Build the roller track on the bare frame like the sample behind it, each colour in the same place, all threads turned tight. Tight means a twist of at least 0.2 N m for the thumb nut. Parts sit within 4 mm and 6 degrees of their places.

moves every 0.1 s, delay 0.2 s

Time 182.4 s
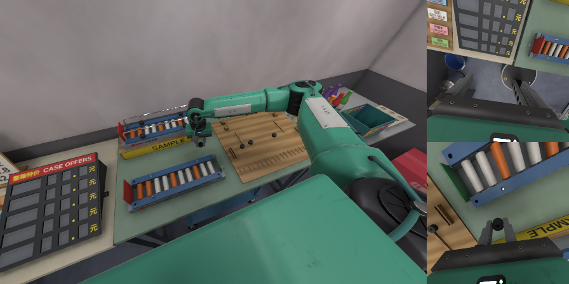C550 R478640360500600501402500482024e568570356 L373580261501600499593500537110e348534173 E478550

R473495480500481500500
R474496481500481500500
R474497481500481500500
R474497481500481500500
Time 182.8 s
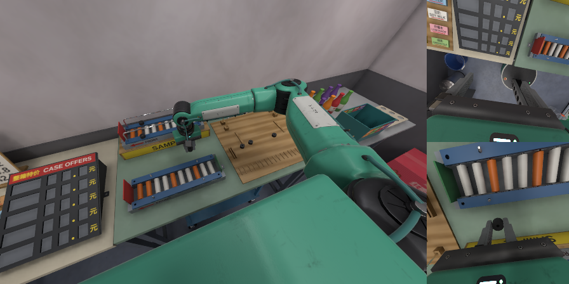C550 R466638352500600501411500455024e556570357 L373580261501600499593500537110e348534173 E478550

R474497480500480500500
R474497481500481501500
R477498483500483501500
R480498485500485500500
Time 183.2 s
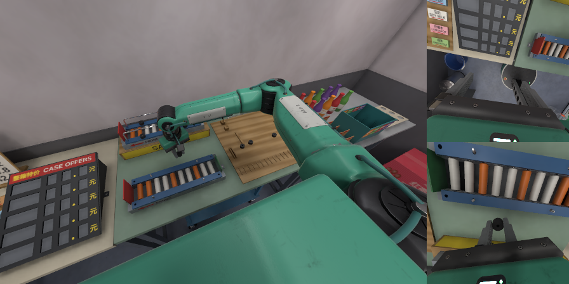C550 R454638344500600500428500431024e544570357 L373580261501600499593500537110e348534173 E478550

R480499484500485500500
R478499483500483500500
R475500481500482500500
R474500481500481501500
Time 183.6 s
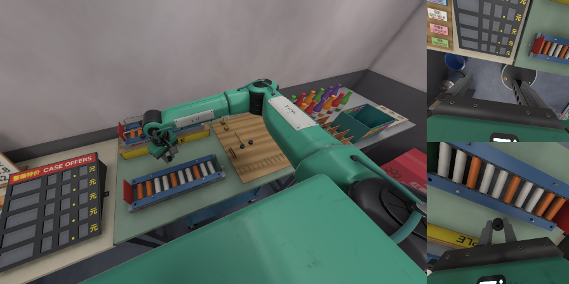C550 R445637337500600500445500416024e534570356 L374580261501600499593500537110e348534173 E478550

R474500481500481501500
R475502481500481500500
R477507482500483500500
R481512485500486500500
